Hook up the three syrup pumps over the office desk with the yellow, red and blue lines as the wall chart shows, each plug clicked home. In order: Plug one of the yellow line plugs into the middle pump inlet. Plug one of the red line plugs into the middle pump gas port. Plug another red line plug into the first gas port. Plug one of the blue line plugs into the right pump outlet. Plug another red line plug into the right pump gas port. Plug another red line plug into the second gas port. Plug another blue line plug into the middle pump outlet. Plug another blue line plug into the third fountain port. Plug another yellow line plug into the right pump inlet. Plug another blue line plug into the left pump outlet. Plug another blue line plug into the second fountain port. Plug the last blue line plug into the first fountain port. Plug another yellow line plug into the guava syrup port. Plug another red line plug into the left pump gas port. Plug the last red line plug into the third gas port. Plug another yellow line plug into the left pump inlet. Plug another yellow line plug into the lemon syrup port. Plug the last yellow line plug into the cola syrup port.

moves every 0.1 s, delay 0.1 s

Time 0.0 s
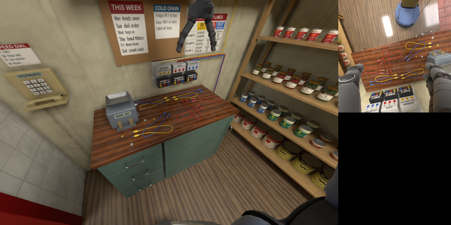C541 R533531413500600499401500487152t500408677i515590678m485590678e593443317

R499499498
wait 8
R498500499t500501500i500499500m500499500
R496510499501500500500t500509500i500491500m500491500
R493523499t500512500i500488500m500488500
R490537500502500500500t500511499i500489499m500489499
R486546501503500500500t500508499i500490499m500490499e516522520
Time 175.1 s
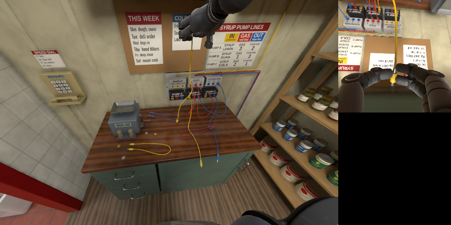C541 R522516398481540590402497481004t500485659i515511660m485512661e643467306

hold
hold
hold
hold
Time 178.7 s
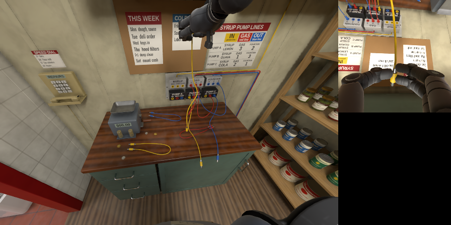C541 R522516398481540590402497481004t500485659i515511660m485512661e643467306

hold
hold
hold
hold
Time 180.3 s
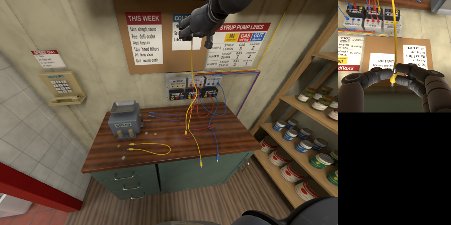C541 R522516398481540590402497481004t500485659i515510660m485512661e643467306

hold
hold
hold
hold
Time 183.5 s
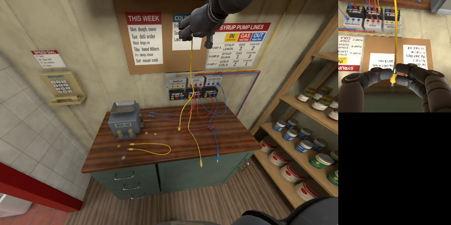C541 R522516398481540590402497481004t500485659i515510660m485512661e643467306

hold
hold
hold
hold
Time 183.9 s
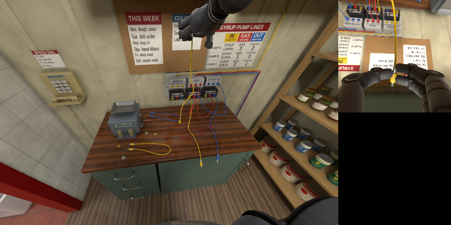C541 R522516398481540590402497481004t500485659i515510660m485512661e643467306

hold
hold
hold
hold
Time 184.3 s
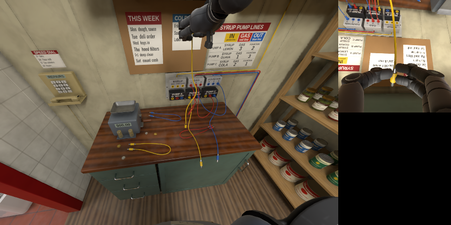C541 R522516398481540590402497481004t500485659i515510660m485512661e643467306

hold
hold
hold
hold
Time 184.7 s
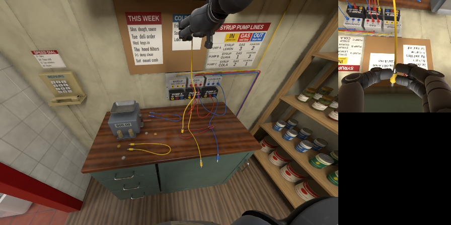C541 R522516398481540590402497481004t500485659i515510660m485512661e643467306

hold
hold
hold
hold
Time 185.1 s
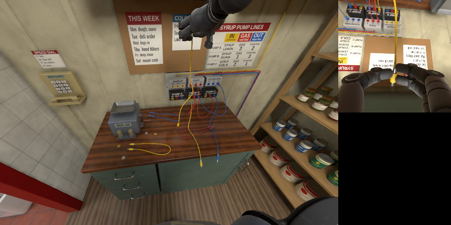C541 R522516398481540590402497481004t500485659i515510660m485512661e643467306

hold
hold
R511499497
R525499497
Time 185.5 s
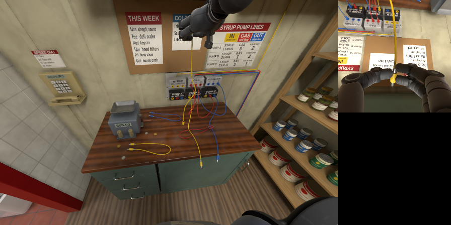C541 R524517398481540590402497481004t500485659i515510660m485512661e645469305

R537499498e541535482
R542500498e543539478
R543500498e543544478
R542500498e540546478
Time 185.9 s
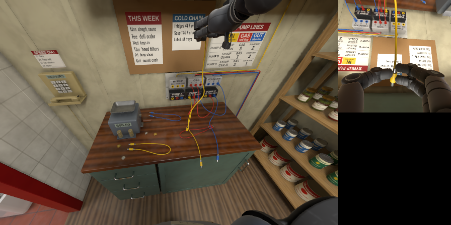C540 R542517397481540590402497481004t500485659i515510660m485512661e661484296

R541500498499500500500e537547477
R541499498498500500500e533545475
R542499498496501499500
R543499498495501499500t500516490i500488493m500485492
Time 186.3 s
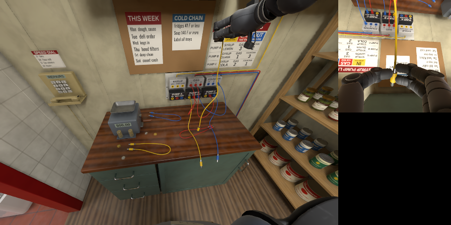C540 R561518397481543588402496481004t500485659i515510660m485512661e675501287

R543499499495500499500m500486492
R543499499495500499500t500517489i500487492m500484491
R542501498495501499500t500519487i500485491m500483490e517533481
R542502498495501499500t500520487m500482490e514530482
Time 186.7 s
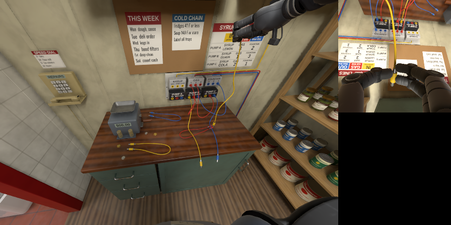C541 R580518397481550585402496481004t500485659i515510660m485512661e682516279

R541505499495501499500e513534487
R540510499495501499500t500518488i500486492m500483491e512538490
R537518500496501499500t500520486i500485491m500482489
R531524501497500499500t500518488i500486492m500483490
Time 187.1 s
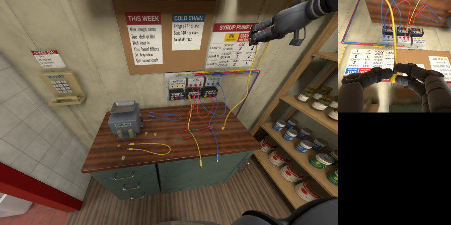C540 R596522397482555581402495481004t500485659i515510660m485512661e686525276

R520533500499500499500
R510538500t500515491i500489494m500486493
R501541502499501500500
R496541504497501500500
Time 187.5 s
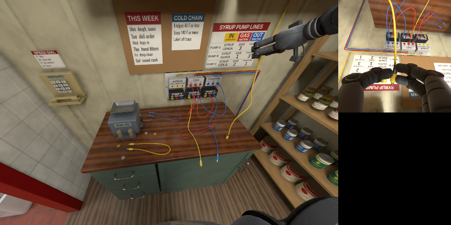C540 R604540399482557580402495482004t500485660i515510660m485512661e690542270

R493541505495500499500
R493541506493500499500
R494541508491500499500t500516490m500485492
R494539509490500499500t500518488i500487492m500484490e497492509
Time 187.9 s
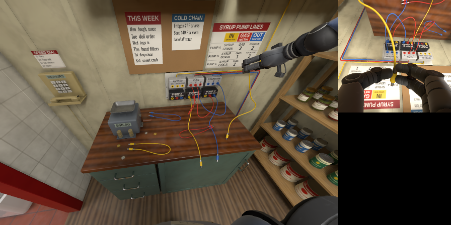C540 R602559402483565574402495482004t500485660i515510660m485512661e689542272

R492538510489500498500t500520487i500485491m500483490e495485515
R492538511487500498500t500520486m500482489e492480521
R491539513485500497500e488476529
R491537514485501496500e484472534
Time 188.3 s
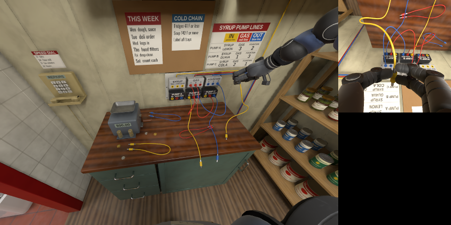C540 R599576406485577562402494483004t500485660i515510660m485512661e687536279

R491538514485502494500e480469539
R490537515485502494500e476470543
R489536517485501494500e472473546
R488535519485501494500e468476549
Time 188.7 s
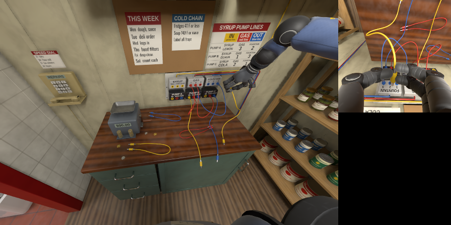C541 R595595414494591541401499486004t500485660i515510660m485512661e675519301

R488534520486501494500e464479551
R487534521487501493500e460482552
R486533522487501493500
R486532524489501494500
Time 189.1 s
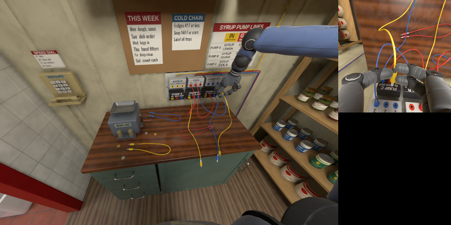C541 R591611423503598520401506487004t500485660i515510660m485512661e657510324

R486531525494500495500
R487531524499500495500
R488531524501500495500e472508530
R489530525502500496500e472509529
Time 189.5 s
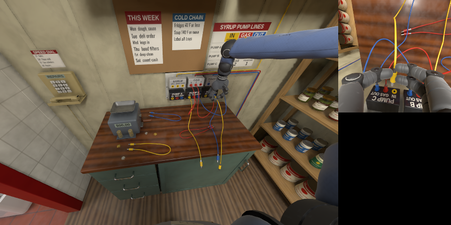C541 R586626434510598514402512487004t500485660i515510660m485512661e642511340

R491528528502500496500
R494527530502500496500
R496526532502499496500
R498522532502499497500
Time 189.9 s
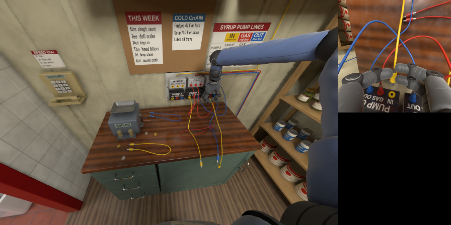C541 R583639447516598515403518487004t500485660i515510660m485512661e630517352

R498513527502500498500
R499504520e483506512
R499499510
Rt500519488i500486492m500483490
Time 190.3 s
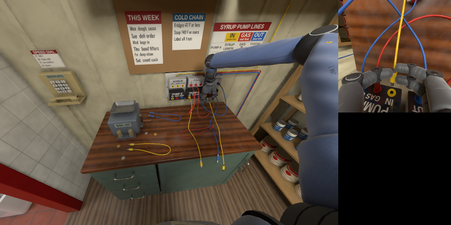C541 R583644456518597515403520487004t500485660i515510660m485512661e623519356

Rt500516490i500488494m500486492
Rt500515490i500489494
hold
hold
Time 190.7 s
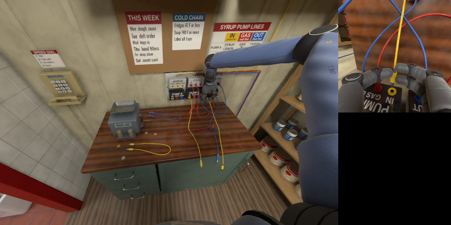C541 R583643456518597516403520487004t500485660i515510660m485512661e623519357

R499498500
R499497500
hold
hold
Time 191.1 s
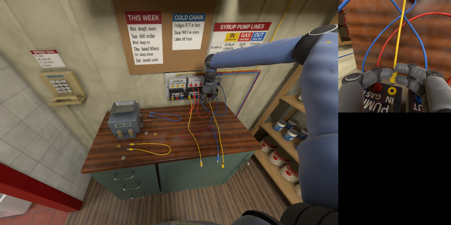C541 R583643457518597516403520487004t500485660i515510660m485512661e623519357

hold
hold
hold
hold
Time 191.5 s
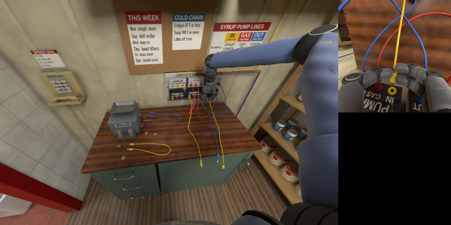C541 R583643457518597516403520487004t500485660i515510660m485512661e623519357

hold
hold
hold
hold
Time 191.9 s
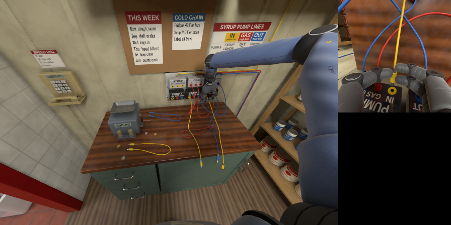C541 R583643457518597516403520487004t500485660i515510660m485512661e623519357

hold
R499498501499499500500
R499498503498498500500
R499498504498498499500
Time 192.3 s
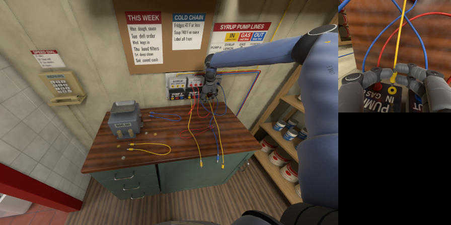C541 R583643457517597516403520486004t500485660i515510660m485512661e622519357

R499498505498498499500
R499498505498498499500
R499498504498498500500
R499497504499498500500
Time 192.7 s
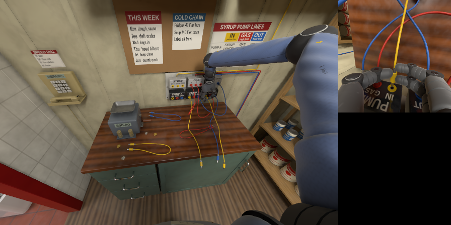C541 R583643460518598513404520482004t500485660i515510660m485512661e618520360

R499498503
R499498503
R498498503
R498498504
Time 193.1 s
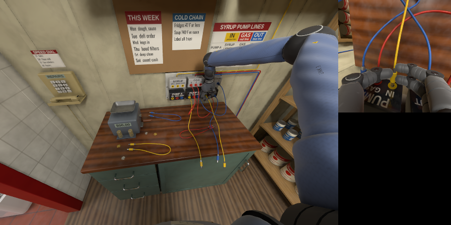C541 R583643462517598512404520481004t500485660i515510660m485512661e617520360

R499499504t500517489i500487493m500485491
R499498505t500519487i500486491m500483490
R499498505t500520486i500484490m500482489
R498498505
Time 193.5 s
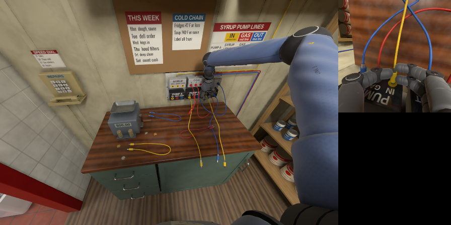C541 R583643464517598512404520481004t500485660i515510660m485512661e615521362

R498498506
R498498508
R498498509
hold
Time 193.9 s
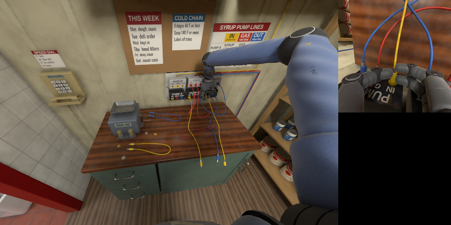C541 R583643466518598512404520481004t500485660i515510660m485512661e613521364

R499498503
R499499502
hold
hold
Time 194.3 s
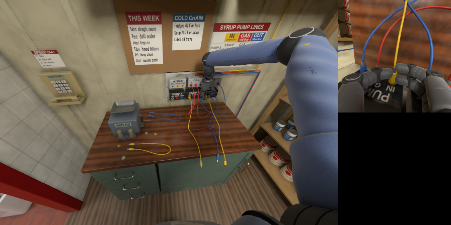C541 R583643466518598512404520481004t500485660i515510660m485512661e613521363

hold
hold
hold
R499498499
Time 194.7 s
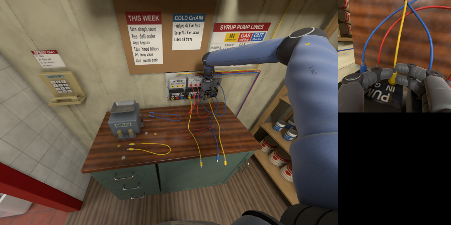C541 R583643466518598512404520481004t500485660i515510660m485512661e613521363

hold
hold
hold
R499497498
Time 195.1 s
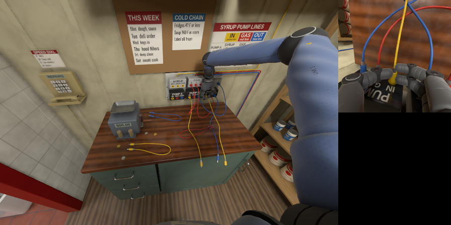C541 R583643465518598513404520481004t500485660i515510660m485512661e614521362

hold
hold
hold
Ri500485491
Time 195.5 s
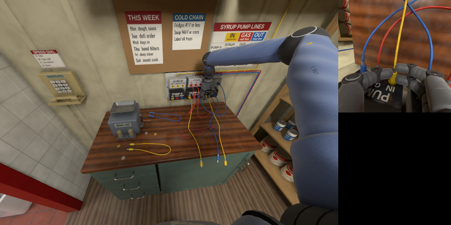C541 R583643465517598512404520481004t500485660i515510660m485512661e614521362

Rt500515490i500490494m500487492
Rt500504495i500501497m500498496
Rt500495499i500510500m500507499
Rt500493499i500511500m500509499
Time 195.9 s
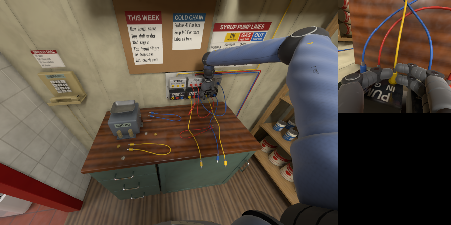C541 R583643465517598512404520481005t500484659i515511659m485513660e614521362

Rt500492501i500511501m500509500
Rt500496500i500505500m500505500
R499499499t500499500i500501500m500501500
R499498499
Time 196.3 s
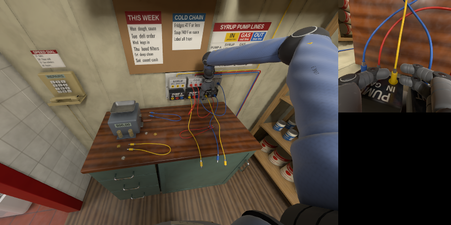C541 R583643465517598513404520481022t500477658i515522660m485522660e614521362

R498488496
R497475492
R497460484500498500500
R499449477500495501500e516474483
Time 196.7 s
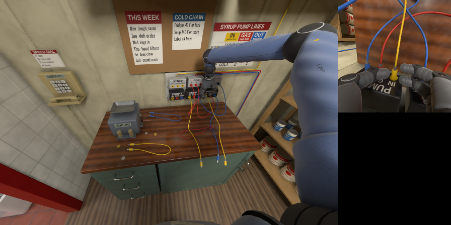C541 R582633461517598513404520480021t500477659i515521660m485521660e618515358

R500442473499492502500e520471478
R497441472499490502500e519472477
R481449473499489503500e510477484
R462461475498489503500e499482492
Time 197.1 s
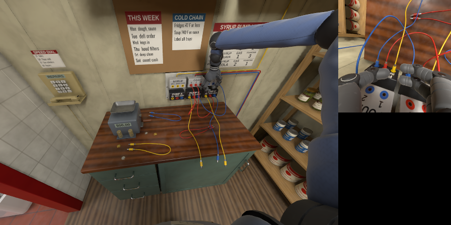C541 R581612452513598515407517469021t500477659i515521660m485521660e625505350

R446476479498489502500e488489503
R437490483498488502500e480495510
R434500486498488503500e476499514
R435505488498489503500e475502516
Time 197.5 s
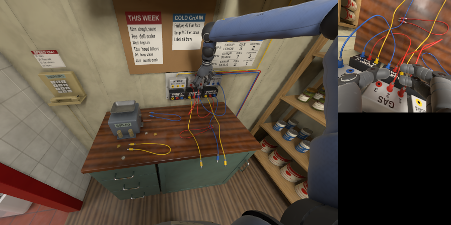C541 R557604444507599515413514452021t500477659i515521660m485521660e622498349

R436506489498489503500e473504517
R436506489499488503500e472505517
R435507488499488503500e470506517
R434506488498489503500e467505517
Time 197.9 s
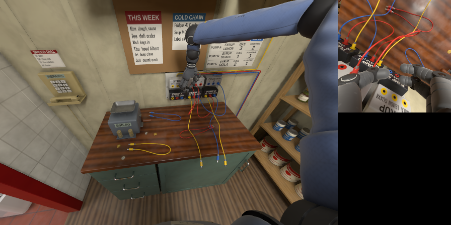C541 R526608439500599514423509436021t500477659i515521660m485521660e607498357

R435507489498489503500e465506517
R436507490498488503500e465509517
R436509490498488503500e463510516
R437513489499489503500e462512516
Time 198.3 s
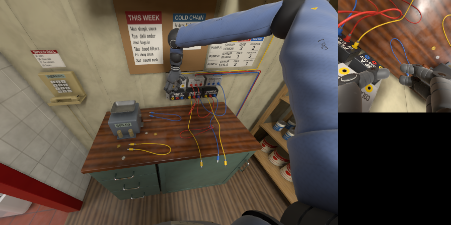C541 R499612435495599510435504424021t500477659i515521660m485521660e590500364

R441521490499489503500e463516516
R447531491498488503500e465522516
R458544493498488503500e470531517
R471554495498489503500e479537516
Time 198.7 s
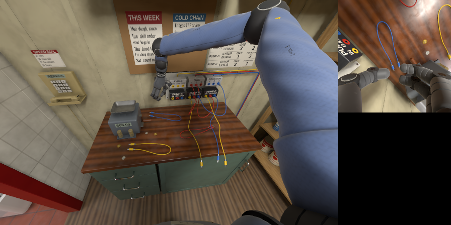C541 R478622432490599506448500415021t500477659i515521660m485521660e577504369

R485560499499489503500e488539514
R494563502499489503500
R496562509499489502500
R495559517498489502500
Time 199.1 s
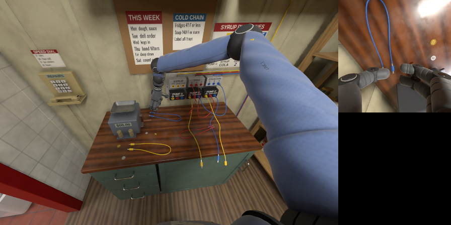C541 R471649432487599501463496407021t500477659i515521660m485521660e570520375

R491547527499490502500e469536509
R488534534500493501500
R488517531501496501500
R493508522
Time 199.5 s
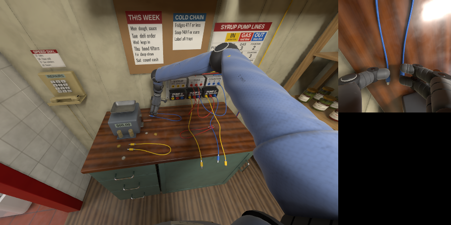C541 R467668444485599496475492403021t500477659i515521660m485521660e557534378

R498501512
hold
hold
R499498500
